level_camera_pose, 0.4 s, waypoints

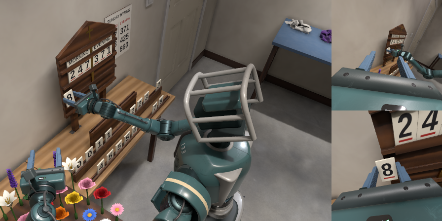R -312 894 985, -86 17 48, 48 0 88, 49. L -267 734 545, -23 3 97, 97 0 23, 62. Base. Camera 1212, 9 68 73, 99 -13 0
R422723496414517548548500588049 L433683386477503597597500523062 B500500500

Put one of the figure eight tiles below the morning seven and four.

R417722498413512547548500588043
